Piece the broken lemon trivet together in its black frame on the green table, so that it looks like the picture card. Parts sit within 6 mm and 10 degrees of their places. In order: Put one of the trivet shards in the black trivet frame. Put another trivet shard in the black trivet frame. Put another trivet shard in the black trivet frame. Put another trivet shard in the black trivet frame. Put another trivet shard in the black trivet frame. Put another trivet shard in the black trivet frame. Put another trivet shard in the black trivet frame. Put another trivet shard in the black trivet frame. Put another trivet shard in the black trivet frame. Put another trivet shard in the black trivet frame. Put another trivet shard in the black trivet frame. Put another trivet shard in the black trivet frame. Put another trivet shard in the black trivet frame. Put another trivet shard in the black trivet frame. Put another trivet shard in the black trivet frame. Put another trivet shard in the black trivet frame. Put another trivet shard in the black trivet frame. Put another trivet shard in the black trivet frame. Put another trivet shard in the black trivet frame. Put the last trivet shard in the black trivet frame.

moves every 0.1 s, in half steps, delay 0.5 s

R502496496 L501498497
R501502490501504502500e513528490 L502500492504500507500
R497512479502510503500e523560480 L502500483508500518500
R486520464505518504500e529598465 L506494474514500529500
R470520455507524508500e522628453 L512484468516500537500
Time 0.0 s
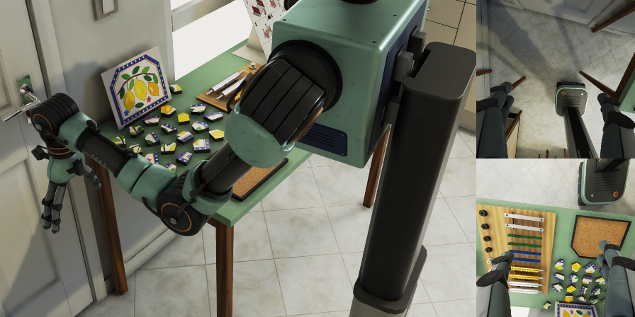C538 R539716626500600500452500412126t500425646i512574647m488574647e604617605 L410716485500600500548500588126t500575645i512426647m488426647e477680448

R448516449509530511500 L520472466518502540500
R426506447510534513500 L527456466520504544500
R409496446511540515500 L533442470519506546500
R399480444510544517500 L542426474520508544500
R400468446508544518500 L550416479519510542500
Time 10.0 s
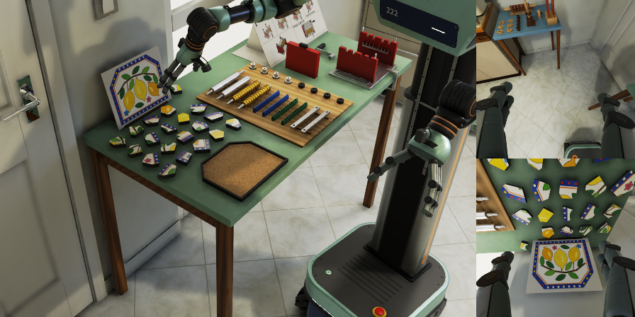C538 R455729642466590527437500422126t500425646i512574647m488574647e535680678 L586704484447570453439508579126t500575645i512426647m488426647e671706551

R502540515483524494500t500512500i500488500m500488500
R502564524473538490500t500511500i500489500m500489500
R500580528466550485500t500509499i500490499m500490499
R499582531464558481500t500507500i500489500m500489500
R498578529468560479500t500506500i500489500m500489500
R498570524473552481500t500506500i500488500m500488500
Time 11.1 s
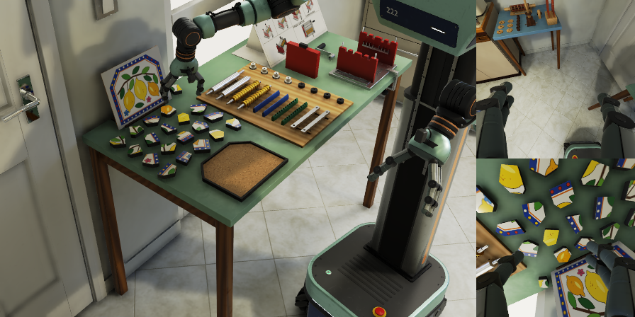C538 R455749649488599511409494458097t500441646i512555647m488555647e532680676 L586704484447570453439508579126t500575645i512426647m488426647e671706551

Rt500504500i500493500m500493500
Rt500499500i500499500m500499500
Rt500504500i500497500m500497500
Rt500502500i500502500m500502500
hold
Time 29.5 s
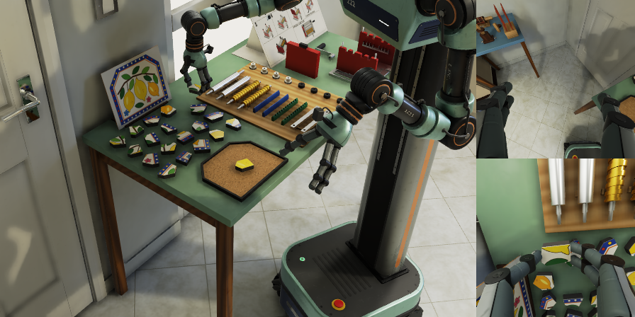C538 R467761676499600500581501442040t500471646i512528647m488529647e540686704 L534704503437570466460508591126t500575645i512426647m488426647e633706548

R543502457499474498500
R528506473
R515506487
hold
R503498501
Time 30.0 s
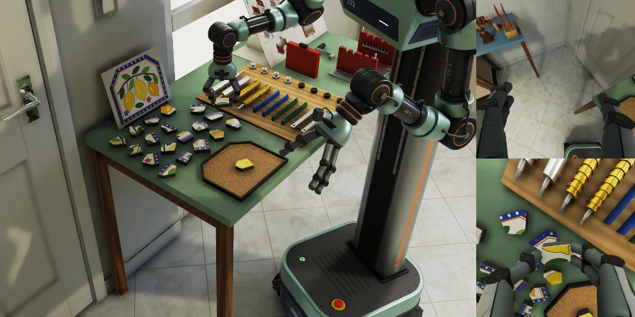C538 R489758653499600500600501501040t500471646i512528647m488529647e556696696 L534704503437570466460508591126t500575645i512426647m488426647e633706548

hold
B501501501
B503507510
B508517527
B513529544
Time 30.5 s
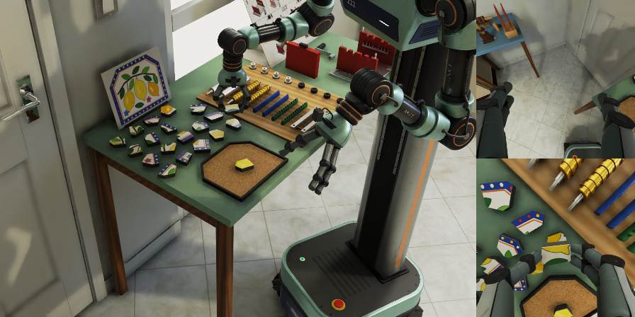C538 R495759646500600500599500513040t500471646i512528647m488529647e562700690 L534704503437570467460508591126t500575645i512426647m488426647e633706548

B516536555
R502496487 B517540560
B516536555
B513529544
B508516526
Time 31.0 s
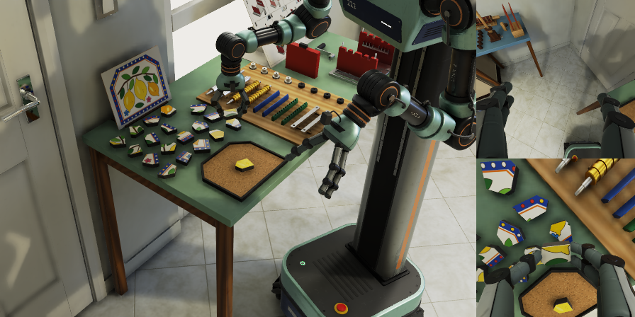C538 R494760640500600499599500516040t500471646i512528647m488529647e559700684 L538703499438570464456508590126t500575645i512426647m488426647e635706545

hold
hold
hold
hold
hold
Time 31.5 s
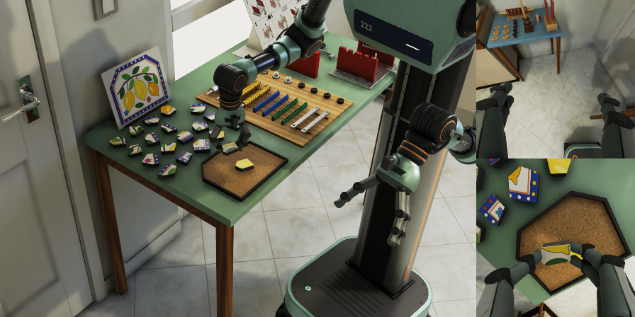C538 R494759592500600501593500536040t500471646i512528647m488529647e549700653 L567705462447570453439507579126t500575645i512426647m488426647e650706531

hold
hold
hold
hold
R513502495
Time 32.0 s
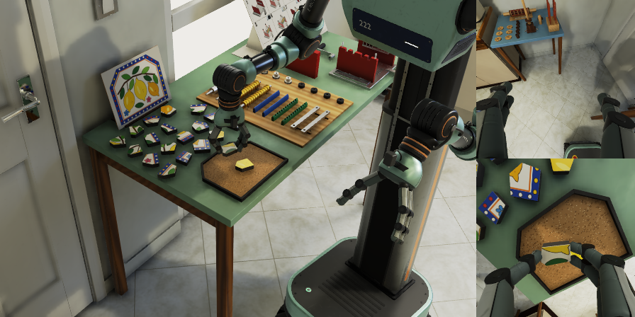C538 R493760593500600500593500536040t500471646i512528647m488529647e548700651 L566704464447570452439508579126t500575645i512426647m488426647e651706531

R528504484
R545508474
R556512468
R556518468496498500500
R551520473488498500500
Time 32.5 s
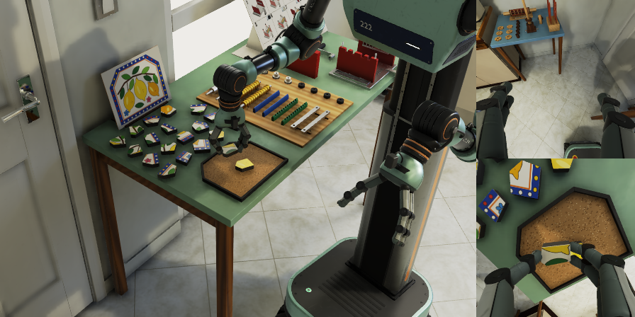C538 R494759592500600500593500536040t500471646i512528647m488529647e548700650 L567704463447570452439508579126t500575645i512426647m488426647e651706531

R535518485486500499500 L501498502
R518514492484500500500
R506508499
hold
hold
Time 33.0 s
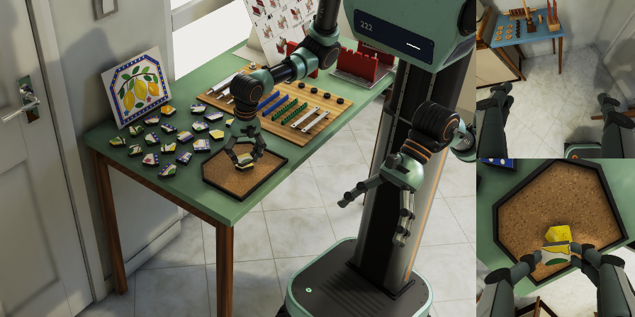C538 R506763585500600498593501537040t500471646i512528647m488529647e561704642 L567704463447570452439508579126t500575645i512426647m488426647e651706531

hold
hold
hold
R501502502500502500500
R501504502498504501500
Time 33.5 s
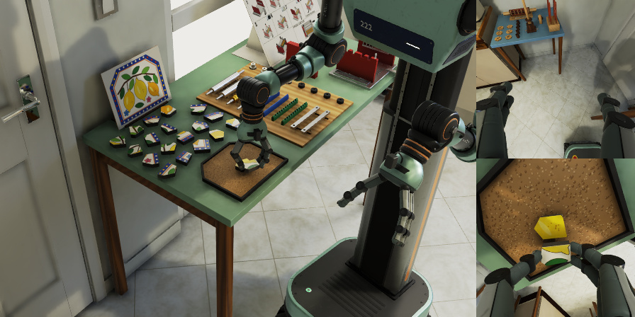C538 R510766583500599489593504537040t500471646i512528647m488529647e566703645 L567704463447570452439508579126t500575645i512426647m488426647e651706530

R503506501498504501500
R503508501
R503512501
R501514502
R501516502
R500514500
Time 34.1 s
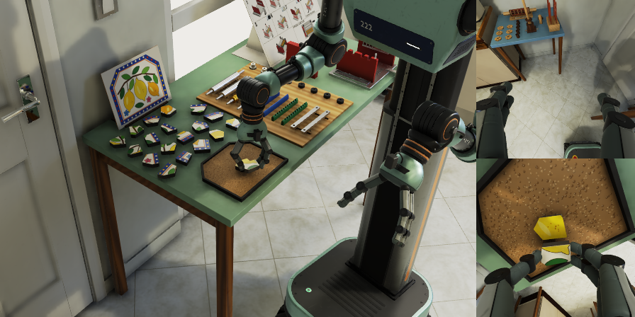C538 R510767583500599489593504536040t500471646i512528647m488529647e566703645 L567704463447570452439508579126t500575645i512426647m488426647e651706530

R501508502
R501502502
R501500502
hold
hold
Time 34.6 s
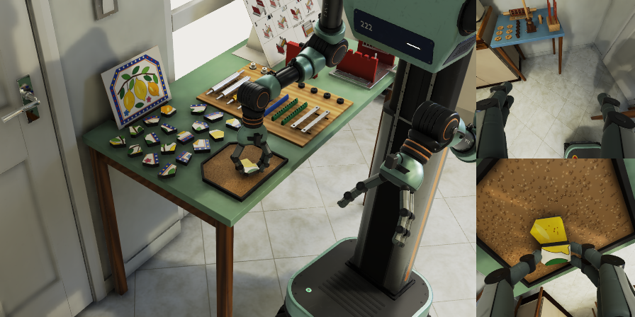C538 R510771583500599489594504535040t500471646i512528647m488529647e567703644 L567704463447570452439508579126t500575645i512426647m488426647e651706530

R501498502
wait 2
Rt500508498i500493498m500492498
Rt500503499i500498499m500497499
Rt500499500i500501500m500501500
Rt500498500i500502500m500502500
Rt500497500i500503500m500503500
Rt500497500i500504500m500503500
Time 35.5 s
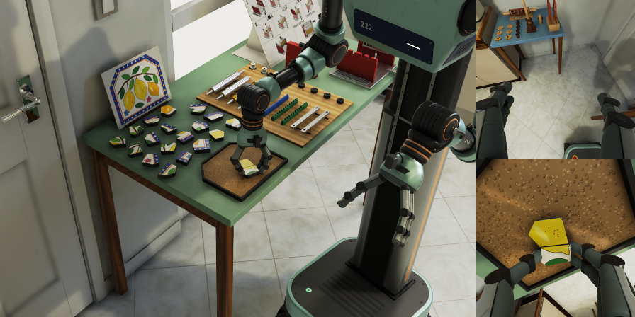C538 R510772583500599489594504535040t500471646i512528647m488529647e567703644 L567704463447570452439508579126t500575645i512426647m488426647e651706530

Ri500503500
Rm500501500
hold
hold
R501480502507500501500t500492500i500508500m500508500
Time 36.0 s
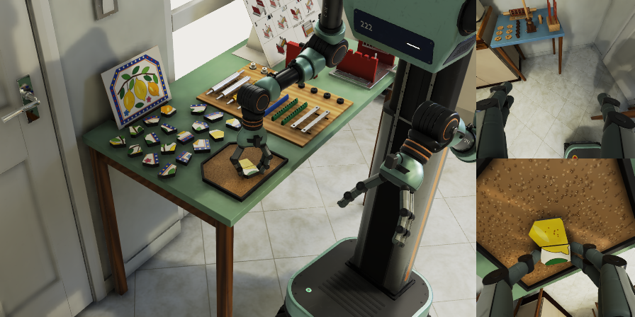C538 R510772583500599489594504535045t500468646i512530647m488531647e567703644 L567704463447570452439508579126t500575645i512426647m488426647e651706530

R494464506513502499500t500485500i500515500m500515500
R472458520515508498500
R450466542515516498500
R429478561509540500500
R416490575502562499500
R410494581500564500500
R407496583500560500500
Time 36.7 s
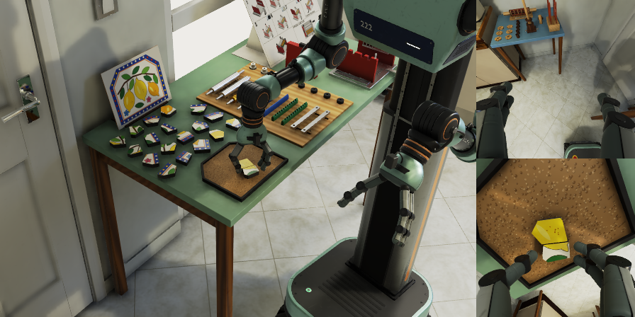C538 R509768584500600493594503535061t500460646i512538647m488539647e566704642 L567704463447570452439508579126t500575645i512426647m488426647e651706530

R406496581500558500500
R406494581500556500500
R408494580500556500500
R407496583501558502500
R409496579499560503500
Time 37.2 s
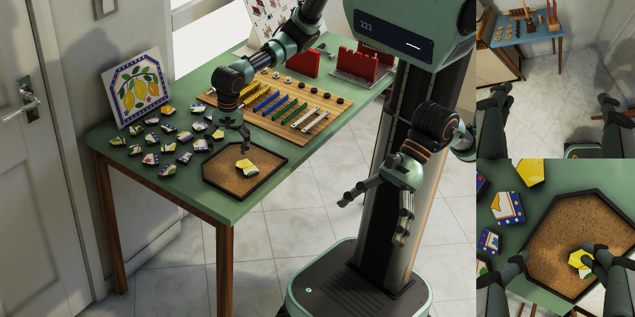C538 R492763598500600500600500501078t500452646i512547647m488547647e544696657 L566704463447570452439508579126t500575645i512426647m488426647e651706530

R413496577499564503500
R426498568501554502500
R443502553501536502500
R459506537501520502500
R474508524
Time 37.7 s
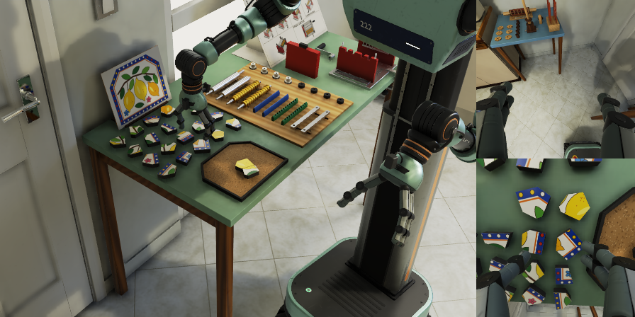C538 R464763622501600500584500445078t500452646i512547647m488547647e525682667 L566704463447570452439508579126t500575645i512426647m488426647e651706530

R488504511
hold
hold
hold
hold
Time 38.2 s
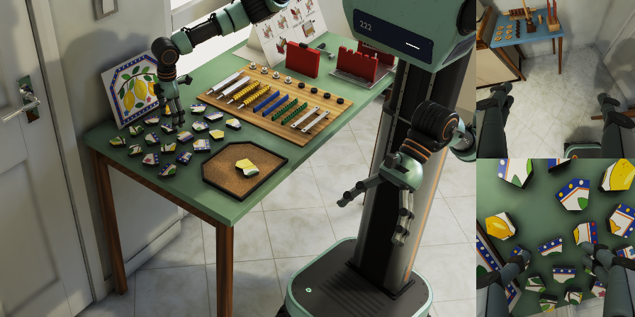C538 R446763637500600500555500416078t500452646i512547647m488547647e516678663 L566704463447570452439508579126t500575645i512426647m488426647e651706530

R502510499t500505500i500496500m500496500
R502524499i500495500m500495500
R503530498t500505500i500495500
R502528499500498500500t500504500i500495500m500495500
R503524501t500504500i500495500m500495500
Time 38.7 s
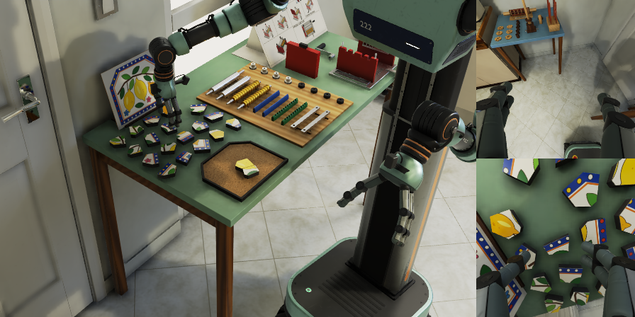C538 R443764639500600500554500416078t500452646i512547647m488547647e515679661 L566704463447570452439508579126t500575645i512426647m488426647e651706531

R503516501t500504500i500495500m500495500
R504508500t500505500i500495500m500495500
Rt500505500i500495500m500495500
Rt500505500i500495500m500495500
Rt500505500i500495500m500495500
